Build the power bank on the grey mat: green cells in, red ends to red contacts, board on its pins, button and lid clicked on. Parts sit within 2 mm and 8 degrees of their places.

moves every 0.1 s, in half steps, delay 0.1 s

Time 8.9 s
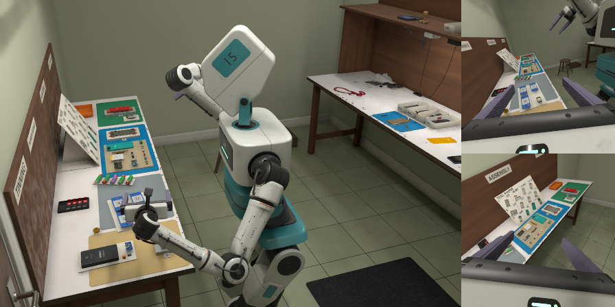C528 R448673715426560530557531576128e455623634 L431703555482522596598503518128e505730493

hold
B500500503
B498500509
B497500518
B495500528
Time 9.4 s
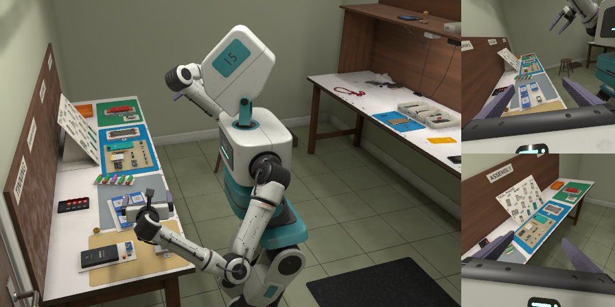C528 R446673713425560529555531577128e455623633 L432703553480522595598503520128e507730492

R498500498 L500500498 B493500537
B492500545
B491499552
B490499559
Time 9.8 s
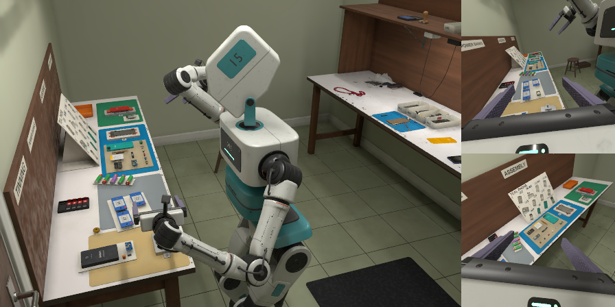C528 R436673702422560520545531583128e454623625 L442703541468522592595503532128e521730491

R500500500 L502500500 B489499565
B488499569
B487499573
R500500500 B486500577
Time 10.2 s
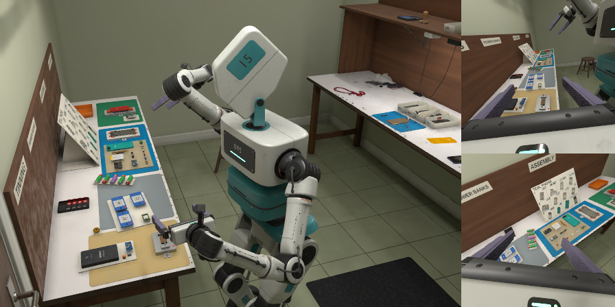C528 R422673682420560504527531591128e455623610 L460703526450522584586503551128e548730492

B486499579
L500500498 B486499580
B486499579
R500500500 B487499578
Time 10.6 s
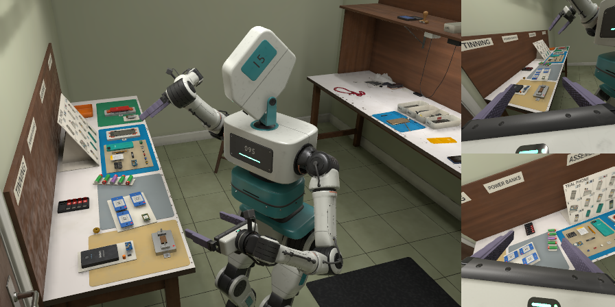C528 R411674655422560484505531595128e461624593 L487703512431522569571503570128e579730501

B487499575
B488499572
B488499567
B489499562
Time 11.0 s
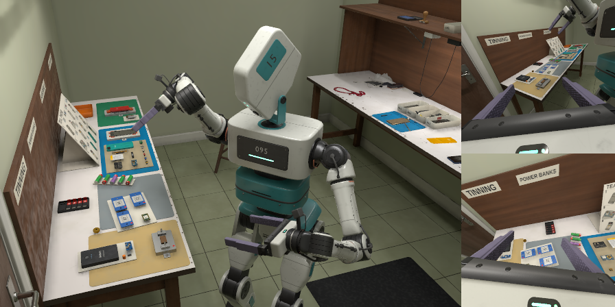C528 R407673627427560467483531593128e470624578 L513703506417522552553503585128e606730516

B490500556
R500500502 L498500502 B492500549
B493500541
B494500532
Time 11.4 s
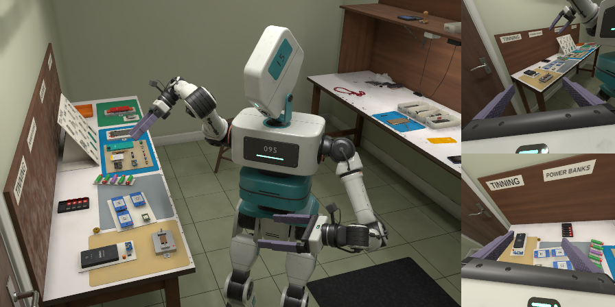C528 R409673607434560455467531589128e479623569 L533703505410522537539503592128e624730532

B496500524
R500500502 B498500515
L498500500
hold
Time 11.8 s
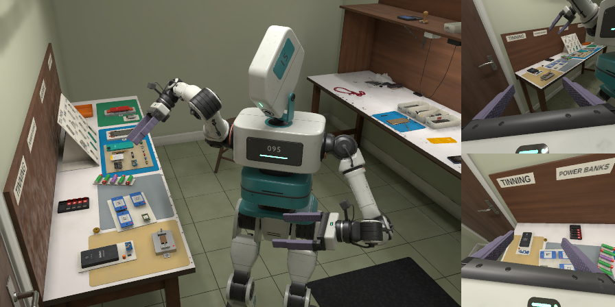C528 R410673600437560451462531587128e484623565 L541703505408522531533503594128e631730539

hold
hold
hold
R489508504502500500472
R476518507
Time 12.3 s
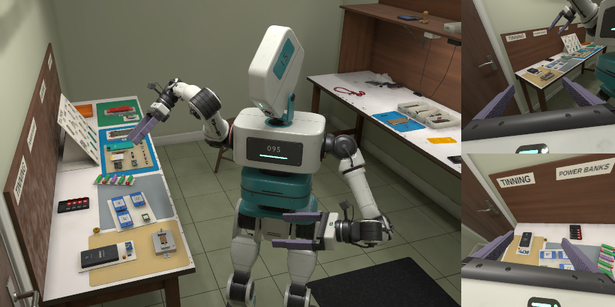C528 R410673600437560451462531587128e484623566 L540703506408522532533503594128e631730539

R456536513506502499500
R436550518508504500500
R423560522510504500500
R419564525510504500500
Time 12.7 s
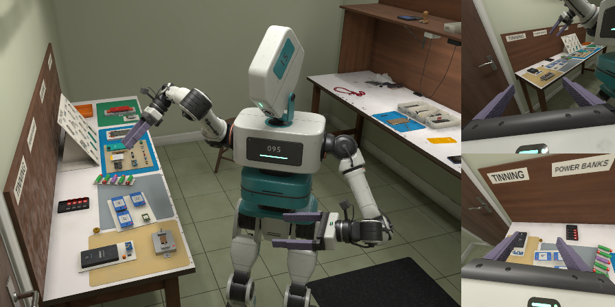C528 R401681603437562454463528589100e474624566 L540703505408522532533503594128e631730539

R416566526512504503500
R416568526512504503500
R418570527512504501500
R419568525510504500500
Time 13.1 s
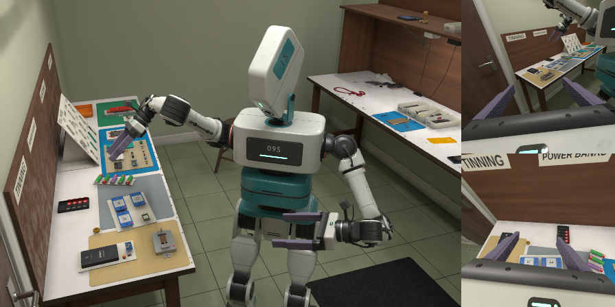C528 R382695608435565461465520591100e456630569 L540703505408522532533503594128e631730539

R419568525510504500500
R419570525512506501500e445542518
R419572525512506503500
R420572525512504503500
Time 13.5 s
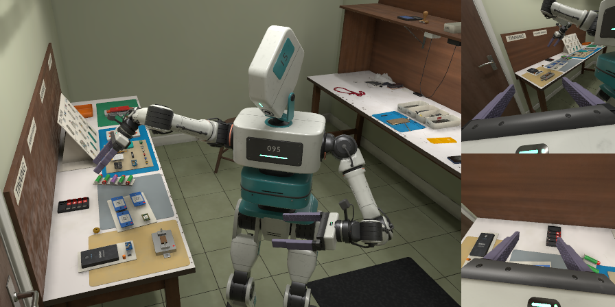C528 R364711613435569468467513594100e442639573 L540703506408522532533503594128e631730539

R420574525512504501500
R423574523510504500500
R428576520510502500500
R434578520510502500500
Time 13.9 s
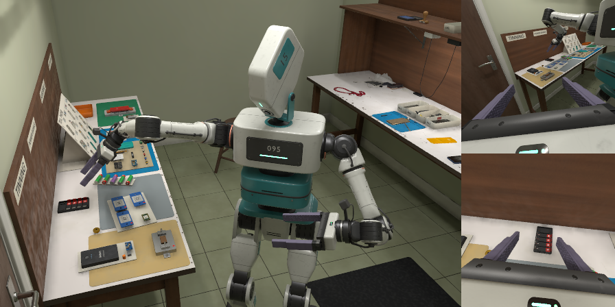C528 R347727618434571475470506595100e431651578 L540703505408522532533503594128e631730539

R449574515508504502500e469544528
R467566511
R482546506502502500500
R493528505
